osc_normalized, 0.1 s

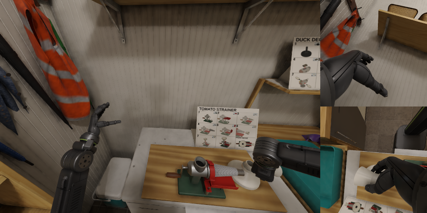R 415 -444 204, 56 -65 -52, -57 15 -81, 35, tips 12 15 105, 18 63 106, 3 62 106, -11 60 102, -23 57 92. L 507 241 401, 77 -64 0, -53 -64 -55, 81, tips 13 10 103, 18 -89 104, 3 -90 105, -11 -90 102, -24 -88 86. Base. Camera 139 3 684, 84 6 -54, 7 -100 0

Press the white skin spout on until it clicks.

[-0.003, 0.069, -0.042, -0.034, 0.018, 0.026, 0.50, 0.000, -0.011, 0.001, 0.000, 0.000, 0.000, 0.000, 0.000, 0.000, 0.000, 0.000, 0.000, 0.000, 0.000, 0.000, 0.003, 0.003, -0.002, 0.000, 0.000, 0.000, -1.00, 0.000, 0.000, 0.000, 0.000, 0.000, 0.000, 0.000, 0.000, 0.000, 0.000, 0.000, 0.000, 0.000, 0.000, 0.000, 0.000, 0.000, 0.000]
